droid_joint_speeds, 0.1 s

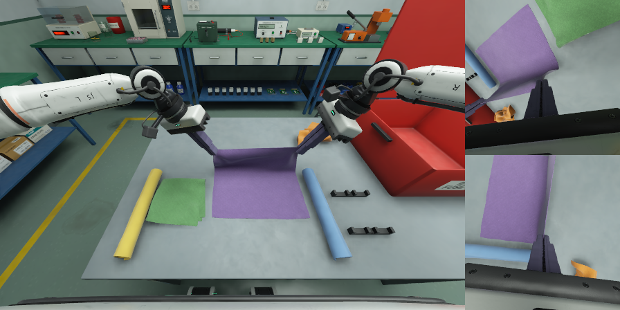R joints 107 55 -112 94 -67 66 -57, 509 -230 925, 8 34 -94, 100 -1 8, 2. L joints 92 39 -92 95 -77 64 -145, 505 65 925, 7 -44 -89, 34 85 -40, 2. Torso joints 332. Base. Head 0 48. Camera 149 0 1299, 67 0 -74, 0 -100 0

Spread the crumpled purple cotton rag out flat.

[0.09, 0.28, -0.01, 0.45, -0.16, -0.03, 0.16, 1.00, 0.06, 0.06, 0.00, 0.37, -0.13, 0.10, -0.27, 1.00, 0.000, 0.000, 0.000, 0.00, 0.00, 0.00]
